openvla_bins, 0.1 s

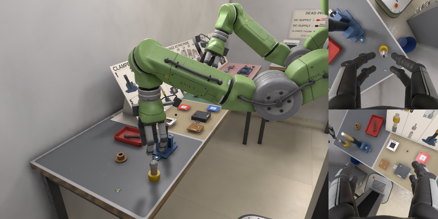R 156 -140 909, -39 90 21, 0 -22 97, 126, tips 18 -74 147, 18 74 147, -18 74 147, -18 -74 147. L -34 103 652, 3 91 42, 34 39 -86, 34, tips 19 25 147, 18 -25 147, -18 -25 147, -18 25 146. Base. Camera 492, -3 -91 -42

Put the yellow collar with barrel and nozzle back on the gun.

128 128 128 128 128 128 255 128 128 128 128 128 128 128 128 128 128 128 128 128 131 129 128 127 127 69 128 128 128 128 128 128 128 128 128 128 128 128 128 128 128
